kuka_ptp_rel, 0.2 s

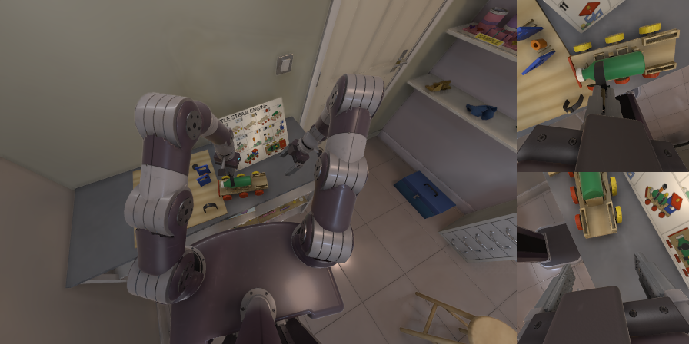R joints 22 50 -9 117 -137 -42 32, 427 -225 169, 2 49 -87, 100 -3 1, 94. L joints -23 42 -2 109 -1 32 -2, 430 30 178, -2 2 -100, -44 -90 -1, 7. Torso joints 795. Base. Camera 11 -16 836, 51 -10 -85, -19 -98 0

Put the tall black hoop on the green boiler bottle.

R: PTP_REL {A1 0.17, A2 0.00, A3 0.05, A4 0.06, A5 0.02, A6 0.01, A7 -0.21}
L: PTP_REL {A1 -0.16, A2 0.37, A3 0.15, A4 -0.24, A5 -0.04, A6 -0.26, A7 0.20}
L: GRIP(4.8)
